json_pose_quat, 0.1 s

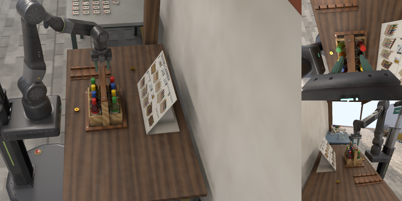R 430 126 258, 0 0 -100, 100 3 0, 50. Base. Camera 438 -1366 1500, 13 69 -71, 99 -14 4
{"arm": {"position": [0.430, 0.126, 0.258], "rotation": [0.001, -0.696, -0.718, 0.001], "gripper": 0.050}, "base": [0.000, 0.000, 0.000]}

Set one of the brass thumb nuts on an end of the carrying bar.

{"arm": {"position": [0.448, 0.150, 0.273], "rotation": [0.001, -0.665, -0.746, 0.001]}}
